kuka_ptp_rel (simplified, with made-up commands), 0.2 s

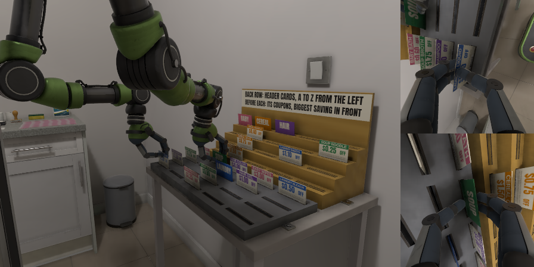R joints -37 22 61 13 -83 35, 545 128 33, 53 14 -84, 85 -10 52, 20, tips 0 -12 145, 12 24 147, -12 25 146. L joints 13 -22 110 8 -98 -14, 370 237 34, 53 -15 -83, -85 -9 -52, 0, tips 0 -10 136, 12 -21 147, -12 -21 148. Torso joints 791. Base. Camera 23 -637 305, 50 84 -20, 86 -51 -1

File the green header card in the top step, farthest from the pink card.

R: PTP_REL {A1 0.01, A2 -0.03, A3 0.05, A4 0.00, A5 -0.03, A6 -0.01}
R: GRIP(19.9)
L: SET_thumb({thumb_x 0.0, thumb_y 1.5, thumb_z 0.2})
L: SET_index({index_x 0.0, index_y 3.3, index_z -0.9})
L: SET_middle({middle_x 0.0, middle_y 3.0, middle_z -0.5})
